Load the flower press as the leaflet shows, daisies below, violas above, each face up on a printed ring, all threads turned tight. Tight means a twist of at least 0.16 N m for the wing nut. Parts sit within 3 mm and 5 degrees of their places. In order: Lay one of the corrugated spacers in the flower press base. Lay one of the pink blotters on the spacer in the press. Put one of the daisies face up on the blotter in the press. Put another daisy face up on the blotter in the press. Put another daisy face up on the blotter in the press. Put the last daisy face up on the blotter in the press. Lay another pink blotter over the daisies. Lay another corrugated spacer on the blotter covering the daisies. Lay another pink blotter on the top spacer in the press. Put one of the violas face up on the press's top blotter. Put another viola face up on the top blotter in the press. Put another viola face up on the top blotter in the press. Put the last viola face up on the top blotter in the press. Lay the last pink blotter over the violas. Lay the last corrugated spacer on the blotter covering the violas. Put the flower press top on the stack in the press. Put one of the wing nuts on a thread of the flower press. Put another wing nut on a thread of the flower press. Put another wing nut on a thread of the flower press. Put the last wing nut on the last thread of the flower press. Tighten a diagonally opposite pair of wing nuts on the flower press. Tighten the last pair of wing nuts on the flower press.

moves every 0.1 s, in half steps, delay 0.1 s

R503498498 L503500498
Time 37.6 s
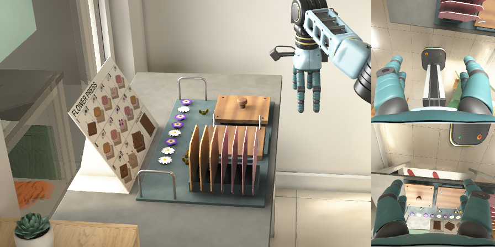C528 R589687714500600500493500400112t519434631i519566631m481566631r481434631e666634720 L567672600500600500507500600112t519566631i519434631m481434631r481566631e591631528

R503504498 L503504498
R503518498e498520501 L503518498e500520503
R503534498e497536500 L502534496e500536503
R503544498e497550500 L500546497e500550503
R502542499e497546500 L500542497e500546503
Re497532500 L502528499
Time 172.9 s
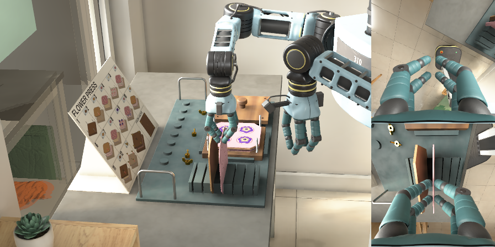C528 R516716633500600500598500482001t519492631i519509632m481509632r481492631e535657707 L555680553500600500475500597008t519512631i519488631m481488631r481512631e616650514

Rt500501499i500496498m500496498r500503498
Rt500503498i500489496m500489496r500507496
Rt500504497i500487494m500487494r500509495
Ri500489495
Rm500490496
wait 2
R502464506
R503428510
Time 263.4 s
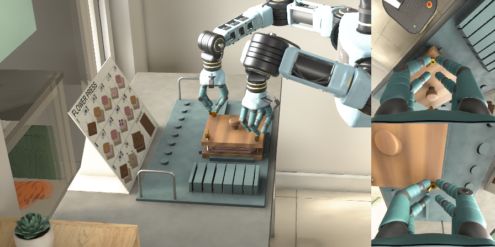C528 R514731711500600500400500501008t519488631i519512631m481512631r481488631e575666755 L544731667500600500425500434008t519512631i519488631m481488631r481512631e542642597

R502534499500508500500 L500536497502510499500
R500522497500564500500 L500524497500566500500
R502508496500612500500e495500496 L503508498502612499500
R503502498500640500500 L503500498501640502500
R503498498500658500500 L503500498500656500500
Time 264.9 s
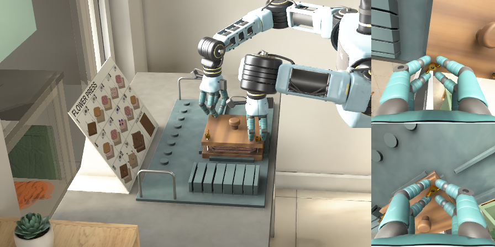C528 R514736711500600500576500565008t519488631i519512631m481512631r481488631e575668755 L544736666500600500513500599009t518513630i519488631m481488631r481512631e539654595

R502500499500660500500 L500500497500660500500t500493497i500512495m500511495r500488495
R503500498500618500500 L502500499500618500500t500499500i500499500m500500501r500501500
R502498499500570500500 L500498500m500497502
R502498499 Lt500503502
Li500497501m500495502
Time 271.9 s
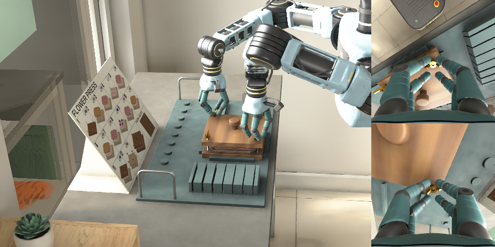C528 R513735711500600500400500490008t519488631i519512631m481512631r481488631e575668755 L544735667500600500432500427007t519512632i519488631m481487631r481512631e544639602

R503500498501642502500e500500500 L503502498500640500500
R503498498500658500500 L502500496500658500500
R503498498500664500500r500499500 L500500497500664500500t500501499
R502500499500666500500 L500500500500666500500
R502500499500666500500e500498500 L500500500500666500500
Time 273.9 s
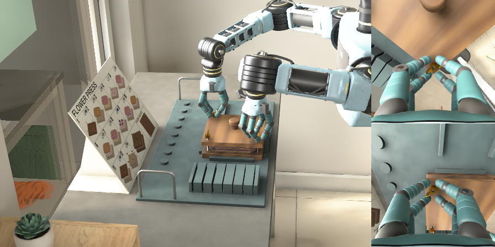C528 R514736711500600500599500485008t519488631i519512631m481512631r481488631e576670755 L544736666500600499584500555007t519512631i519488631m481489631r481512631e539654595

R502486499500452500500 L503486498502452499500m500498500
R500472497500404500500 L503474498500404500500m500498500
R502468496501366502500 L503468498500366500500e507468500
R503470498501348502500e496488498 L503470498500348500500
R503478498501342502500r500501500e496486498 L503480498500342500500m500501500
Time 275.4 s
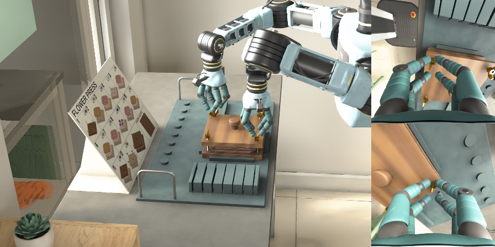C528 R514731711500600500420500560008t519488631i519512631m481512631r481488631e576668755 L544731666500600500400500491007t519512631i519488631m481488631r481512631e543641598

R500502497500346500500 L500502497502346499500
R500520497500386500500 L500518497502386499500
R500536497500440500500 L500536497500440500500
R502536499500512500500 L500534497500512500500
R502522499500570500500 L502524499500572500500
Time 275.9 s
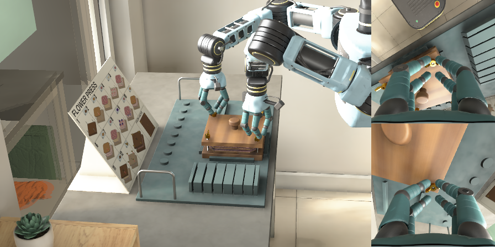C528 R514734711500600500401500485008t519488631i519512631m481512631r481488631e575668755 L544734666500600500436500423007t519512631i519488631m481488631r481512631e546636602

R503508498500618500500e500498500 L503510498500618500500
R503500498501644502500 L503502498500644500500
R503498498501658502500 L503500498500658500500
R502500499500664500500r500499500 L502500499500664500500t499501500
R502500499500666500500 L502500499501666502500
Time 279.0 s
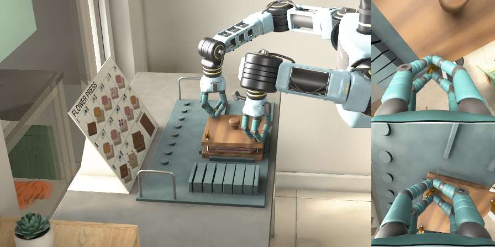C528 R514736711500600500600500505000t519494631i519506631m481507631r481494631e576671755 L544736666500600500571500570000t519504631i519494631m481493631r481503631e539653595

R503498498500522500500t500502499i500497498r500504498 L500498500500524500500
R503498498500518500500 L500498500500518500500
R502498499500496500500r500503498 L502500499500496500500
R502498499500492500500
Rt500502499m500496498
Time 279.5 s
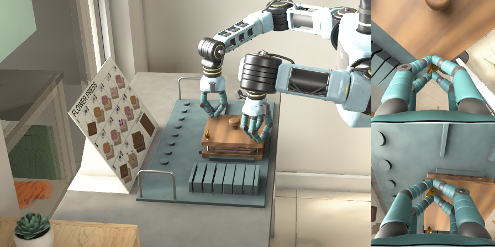C528 R514736711500600499600500491000t519494631i519506630m481507631r481495631e576670755 L544736666500600499581500559000t519504631i519494631m481493631r481503631e539653595

hold
hold
L502498499500512500500
L502498499500522500500
L502498499500530500500
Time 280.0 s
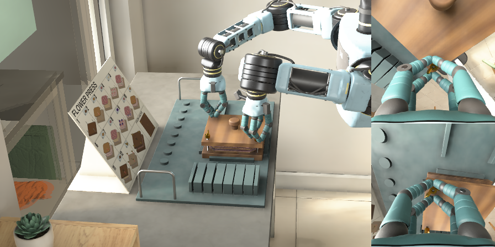C528 R514736711500600499600500495000t519494630i519507630m481507631r481494630e576670755 L544736666500600499578500562000t519504631i519494631m481493631r481503631e539653595

L502500499500534500500
Rt500501499 L502500499500536500500
Rm500497498r500503498 L502498499500498500500
hold
hold
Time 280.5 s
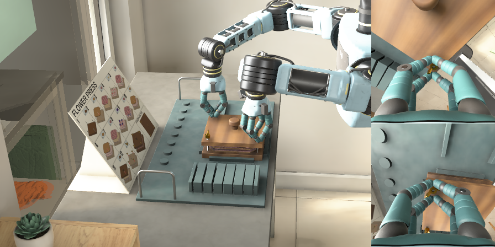C528 R514736711500600499600500495000t519494630i519507630m481507631r481494630e576670755 L544736666500600499588500547000t519503631i519493631m481493631r481503631e539654595

Ri500497499r500503499
L502500499
R502498499500496500500 L502500499500496500500r500478486
R502498499500462500500t499500500i500499499m500499499r500501499 L502500499500462500500t500489494i500519489m500519490r500483490
R502496499500418500500t500496501i500503500m500503500r500496500 L502498499500418500500t500498497i500508495m500508495r500495496
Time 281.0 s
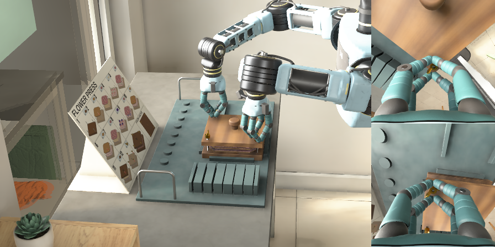C528 R514736711500600499600500496000t519494630i519507630m481507630r481494630e576670755 L544736666500600499584500554000t519503631i519493631m481493631r481503631e539654595

R503476498501390502500t500493501i500507501m500507501r500492501 L502476499501390502500t500506500i500497499m500498499r500506500
R504448499501382502500t500492501i500507501m500507501r500491501 L500450497501384502500i500497500m500498500
R521436504501376502500t500495501r500494501 L487436490501380502500t500506501i500495501m500496501r500507501e508454484
R540442513501368502500t500499500i500502500m500502500r500498500 L467442483500372500500
R561460521502356499500 L445460474500362500500
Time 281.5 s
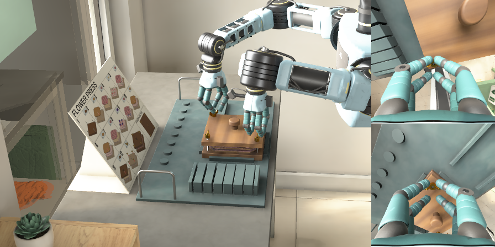C528 R514731712500600500583501556011t518486631i519514631m481514631r481486631e576668756 L544731666500600500537500593002t519510631i519491631m481491631r481509631e539650594

R576474528502348499500i500499500m500499500r500501500 L428474472500354500500m500498500
R582484528502344499500t500501500 L420484470500350500500i500499500
R585488523502342499500m500499500r500501500e566490538 L418488474500348500500
R581492511502342499500t500501500i500499500m500499500 L422492484500348500500
R579494498500342497500r500501500 L426494498500348500500e506490521
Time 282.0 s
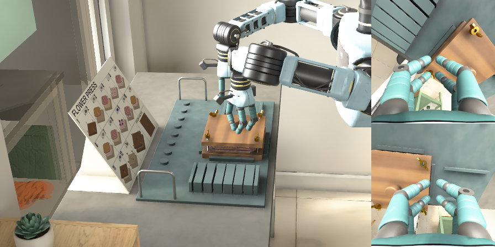C528 R527725716499600500497500600010t518487631i519513631m481514631r481486631e588666763 L531725661500600500444500583007t519512631i519488631m481488631r481512631e540645589

R574498482500342497500t500501500i500499500m500499500r500501500 L431496515500348500500
R570500467500342497500m500499500 L435498530500348500500
R566502455500342497500 L437500540498348501500
R563502447500342497500 L439502546500348503500
R560504447500344497500e494498499 L443504548500350503500
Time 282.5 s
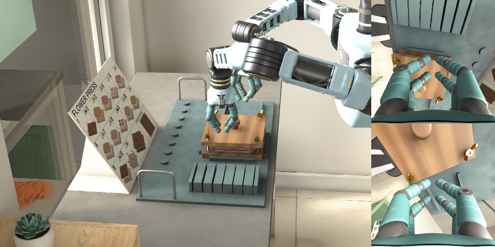C528 R541725713499600500411499546008t518488631i519512631m481513631r481487631e596666767 L517725664501600500400501495008t519512631i519488631m481488631r481512631e541645596

R557508449500350497500e493498498 L448508547501356502500
R544520459499374498500 L462518536501380502500
R528530474499406498500 L477530523501410502500
R515530486499442498500 L490528510501444502500
R505518494500470500500
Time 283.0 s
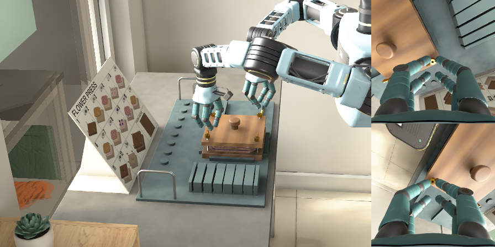C528 R551728705500600500410500456008t518488631i519512631m481512631r481488631e595666767 L507727673501600500442500419008t519512631i519488631m481488631r481512631e543650609

L502508499
hold
R503500498
L503498498501500502500
hold
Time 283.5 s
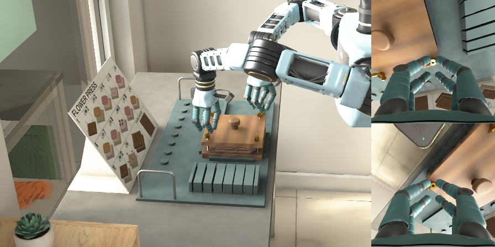C528 R552730704500600500417500444008t518488631i519512631m481512631r481488631e595667766 L507730673500600500452500412008t519512631i519488631m481488631r481512631e543651610

hold
hold
R502506499 L500506497
R500514497 L499516498
R500524497 L499526498
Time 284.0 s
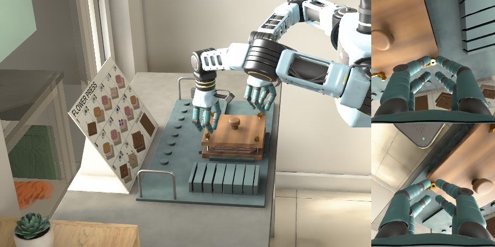C528 R552731704500600500417500445008t518488631i519512631m481512631r481488631e595667766 L507730673500600500452500412008t519512631i519488631m481488631r481512631e543651610

R500530497500506500500 L500532497500506500500e492536503
R502524499500538500500 L500526497500536500500e492538496
R502514499500574500500 L502514496500574500500e491534492
R503506498500614500500 L502506496500614500500
R503502498500640500500 L503500498501640502500
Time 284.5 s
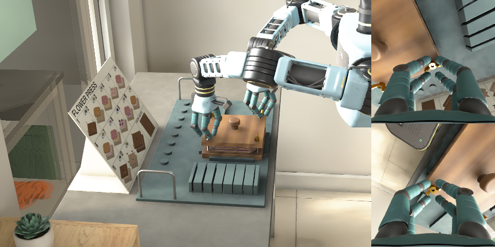C528 R551735704500600500407500464008t518488631i519512631m481512631r481488631e594669766 L506735673500600500434500425008t519512631i519488631m481488631r481512631e542656610

R502500499500656500500 L502500499501656502500
R502500499500664500500e501500502 L502500499501664502500
R502500499501666502500 L502500499498666501500
R502500499501668502500 L502498496498668501500
R502500499501668502500 L502500496498668501500
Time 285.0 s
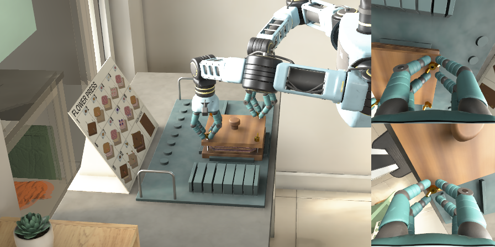C528 R551735704500600500422500563008t518488631i519512631m481512631r481488631e595670766 L506735673500600500402500519008t519512631i519488631m481488631r481512631e541660608

R502500499500668500500 L502498496501668502500
R503498498500668500500 L502500496501666502500
R502498496500668500500i500501500e501502502 L500500497501666502500
R502498496500668500500r500501500 L500500497500668500500
R500500497500666500500 L500498497500668500500
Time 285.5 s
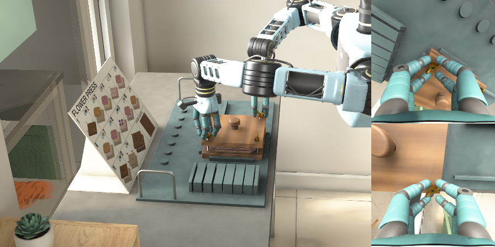C528 R552735704500600500524500597007t518488631i519512631m481512631r481488631e595671766 L506735674500600500475500597008t519512631i519488631m481488631r481512631e541662607

R502500499500666500500i500501500 L500500497500668500500
R502500499500658500500e500500500 L500500497500658500500m500499501
R502498499501618502500 L500500497501618502500
R502498499503570500500
R502498499502530499500
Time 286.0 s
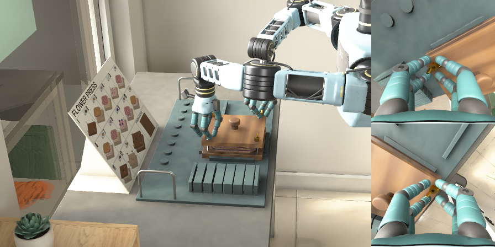C528 R551735704500600500595500532008t518488631i519512631m481512631r481488631e595671766 L506736673500600500568500573008t519512631i519488631m481489631r481512631e541664607

hold
Lm500498501
Ri500501501
R502498499500492500500 L502496499500492500500
R502486499500452500500 L500484500500452500500m500498500
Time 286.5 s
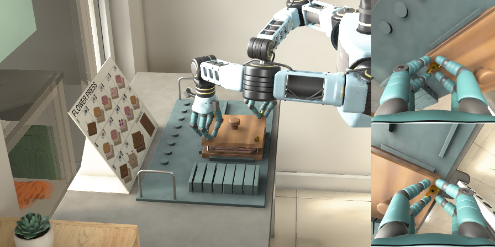C528 R551735704500600500597500525008t518488631i519513631m481512631r481488631e595671766 L506736673500600500573500568008t519512631i519488631m481488632r481512631e541664606

R502474499500404500500 L500472500500406500500
R503468498500366500500 L500466500500368500500e503476508
R502470496500348500500i500499499 L502470499500348500500e505472506
R502480496500342500500 L503480498502342499500m500501500
R500488497500340500500 L503488498502340499500
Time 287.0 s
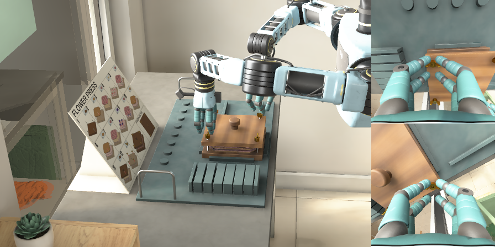C528 R552731704500600500558500581008t518488631i519513631m481512631r481488631e595670766 L506731674500600500513500599008t519512631i519488631m481486632r481512631e541661607

R502496499500340500500 L502494499502340499500
R502498499500338500500e501496502 L502498499500338500500
R502498499500338500500 L502500499500338500500
R502498499500338500500 L503498498500338500500
R503498498500340500500 L503498498500338500500
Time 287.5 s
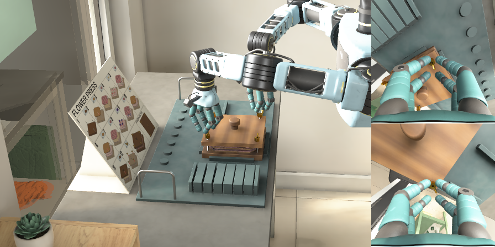C528 R551730704500600500456500590008t518488631i519512631m481512631r481488631e595669766 L506730674500600500419500558008t519512631i519488631m481487632r481512631e541658607

R503500498500340500500e500496500 L503498498502338499500
R502500499500338500500 L503498498502340499500
R502500499500338500500 L502498496502340499500
R502498499500338500500 L500498497500340500500
R500502497500346500500 L500502497499346498500
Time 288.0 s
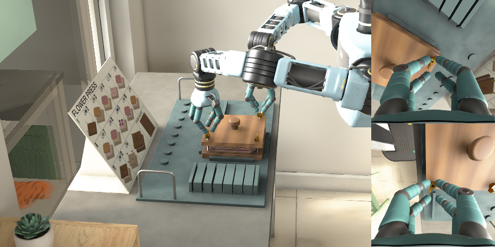C528 R551730704500600500400500502008t518488631i519512631m481512631r481488631e595669766 L506730674500600500410500455008t519512631i519488631m481487632r481512631e542656608

R500518497502386499500 L502520499500386500500
R500536497502440499500e490504497 L503536498500440500500
R502534499502508499500 L503534498500508500500
R503522498500566500500 L502522496500564500500
R503508498500612500500 L500508497500612500500
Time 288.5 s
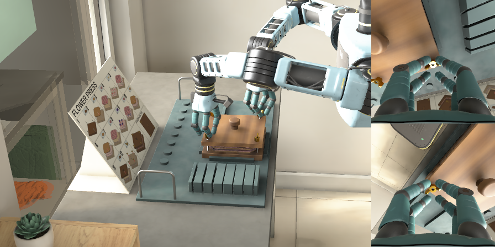C528 R551735704500600500412500453008t518488631i519512631m481512631r481488631e594669766 L506735674500600500445500417008t519512631i519488631m481487632r481512631e542657610

R503502498500642500500 L502502496500640500500e499510498
R500500497501656502500 L502502499500658500500
R500500497501664502500r500499500 L502500499500664500500
R502500499501666502500 L502500499500666500500
R502500499498668501500i500500501 L502500499500666500500
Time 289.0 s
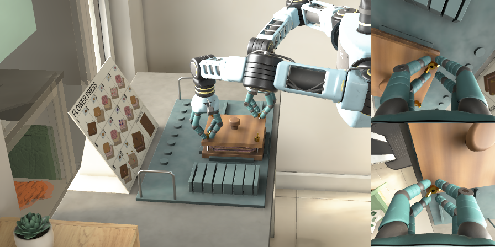C528 R551735704500600500410500544008t518488631i519512631m481512631r481488631e594670766 L506735674500600500400500497007t519511631i519488631m481487632r481512631e542659609

R502500499498668501500e503502500 L502500499500668500500t500502501
R502498499500668500500i500501501 L502498499501668502500t500502500m500501499
R503498498500666500500 L502498496501668502500
R503498498500666500500 L502500496501666502500
R502500496500666500500e500502500 L501500494500666500500t500499500
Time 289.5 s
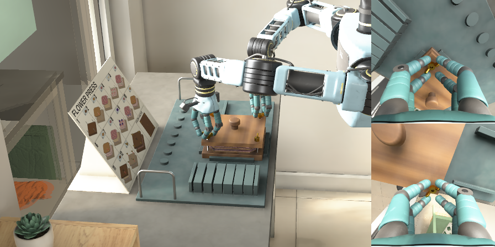C528 R551735704500600500501500600007t518488631i519512631m481512631r481488631e595671766 L506735674500600500454500589009t519513631i519488631m481488631r481512631e541662608

R500500497502668499500 L499498496500666500500
R502500499502668499500 L499498496500668500500
R502500499502660499500 L500498497500660500500
R502500499501618502500i500501500 L500498497501618502500
L502498499501568502500
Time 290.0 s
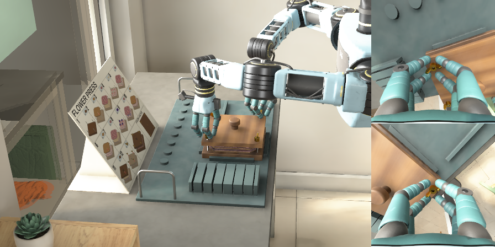C528 R551736704500600500590500544008t518488631i519512631m481512631r481488631e595672766 L506736674500600500558500581008t519512631i519488631m481489630r481512631e541664607

Lm500498501
R500498497500510500500 L502500499500510500500
hold
Ri500501500r500501500 Lm500498501
hold
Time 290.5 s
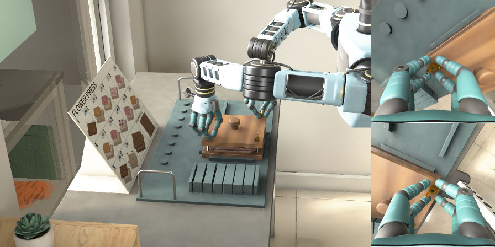C528 R551736704500600500597500525008t518488631i519512631m481512631r481488631e595673766 L506736674500600500574500568008t519512631i519488631m481489631r481512631e541664607

hold
R502486499500452500500 L500484497500452500500m500498501
R502474499500404500500e497482500 L500472497500404500500
R503466498500362500500e497480500 L500466497500362500500
R503470498500346500500 L503470498500346500500e504474502
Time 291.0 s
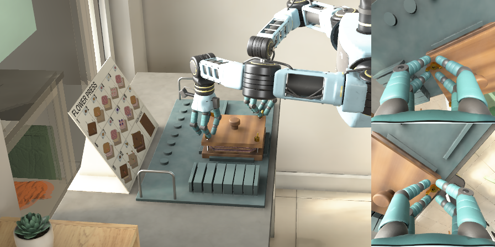C528 R551733704500600500586500550009t518488631i519513631m481512631r481488631e595672766 L506733674500600500552500585008t519512631i519488631m481487632r481512631e541663607

R503480498500340500500i500499500 L503480498500342500500m500501500e505476506
R502490499500340500500 L503488498500340500500m500501499
R502496499500340500500r500499500 L503494498500338500500
R502498499500340500500 L502498499500338500500
R502498499500338500500 L503498498500338500500
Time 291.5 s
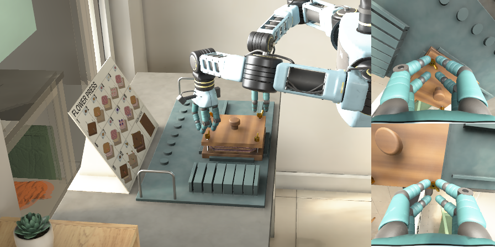C528 R551730704500600500498500600008t518488631i519512631m481512631r481488631e595669766 L506730674500600500451500587008t519512631i519488631m481488631r481512631e541659607

R502498499500338500500 L502498496500338500500
R502498499500338500500 L502498496500338500500
R503498498500338500500 L500498497500340500500
R502498496500338500500e497496500 L502500499500340500500
R500500497500338500500 L502498499500340500500
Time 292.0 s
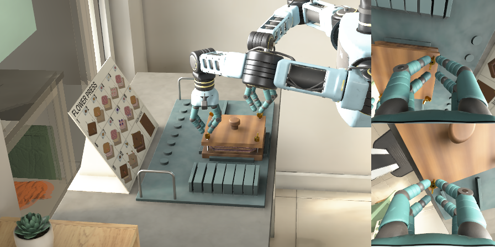C528 R552730704500600500410500544008t518488631i519512631m481512631r481488631e595670766 L506730674500600500400500497008t519512631i519488631m481488631r481512631e542657608

R500500497500340500500 L503498498500338500500
R502502499500348500500 L503500498501346502500e506484511
R503518498500388500500 L503518498501386502500
R503536498500440500500 L502536496500440500500
R502536499500508500500 L502536496500508500500
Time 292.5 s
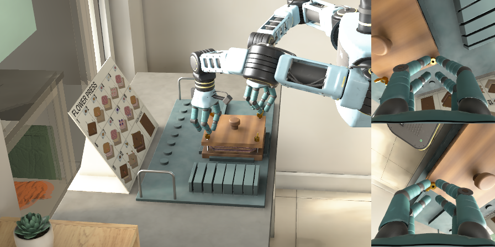C528 R552732704500600500413500451008t518488631i519512631m481512631r481488631e595669766 L506732674499600500446499416008t519512631i519488631m481488631r481512631e543654610

R502522499500564500500 L500524497502564499500
R502508499500610500500e499502498 L503510498500612500500
R503500498500640500500e499500498 L503500498500642500500
R503500498500656500500 L503498498500658500500
R502500499500664500500 L500500497500664500500
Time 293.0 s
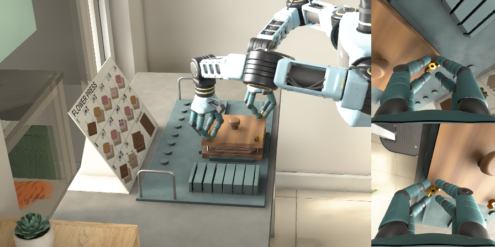C528 R552736704500600500400500502008t518488631i519512631m481512631r481488631e595671766 L506736674500600500411500455007t519512631i519488631m481488631r481512631e542658610

R502500499500666500500 L499500498501666502500
R502500499501668502500 L502500499501666502500t499501500
R502498499501668502500e496498498 L503500498501666502500
R503500498500668500500i500501500 L503498498500668500500
R500498497500668500500r500501500 L502500496500668500500
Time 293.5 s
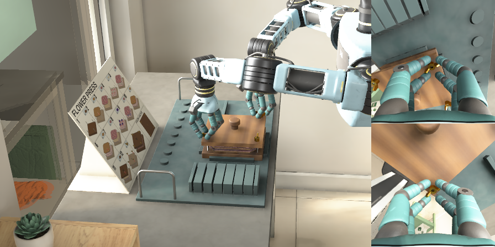C528 R551736704500600500458500591007t518488631i519512631m481512631r481488631e595672766 L506736674500600500420500560008t518512631i519488631m481488631r481512631e541661608

R502500499500668500500 L500498497500668500500
R502500499500668500500 L499500496501666502500e499506498
R503500498500666500500 L499498496501666502500m500500501
R500498497500666500500 L500500497501666502500
R502500499500658500500 L500500497500660500500
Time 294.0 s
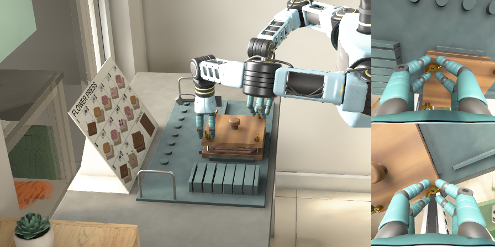C528 R551736704500600500563500577007t518488631i519512631m481512631r481488631e595672766 L506736674500600500519500598008t518513631i519488631m481489631r481512631e541663608

R502500499502618499500 L502500499500618500500
L502500499500570500500m500498500
R500498497500530500500i500501500
hold
Lm500497501
